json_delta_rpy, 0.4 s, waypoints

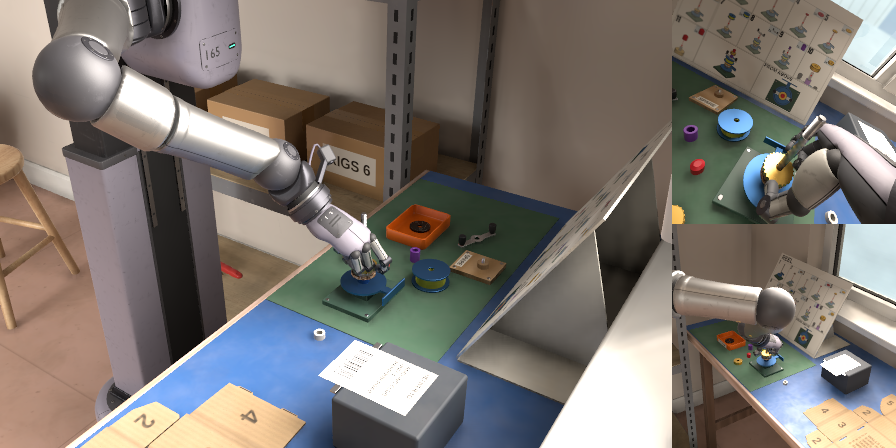R 449 -79 56, 6 37 -93, 99 -16 0, 27, tips 13 12 91, 14 66 92, 6 36 57, -8 34 51. Base. Camera 931 -831 652, -50 70 -51, 82 57 -1

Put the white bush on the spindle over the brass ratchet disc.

{"arm": {"position": {"x": -0.7, "y": -10.8, "z": 12.2}, "grip": 0.32, "thumb": {"thumb_x": 0.0, "thumb_y": 1.0, "thumb_z": 0.0}, "index": {"index_x": -0.1, "index_y": -0.9, "index_z": -0.2}, "middle": {"middle_x": 0.0, "middle_y": 0.0, "middle_z": 5.0}, "ring": {"ring_x": 0.0, "ring_y": -1.0, "ring_z": 4.0}}, "base": {"forward": -0.1, "left": 0.0, "turn_left": 0.0}}
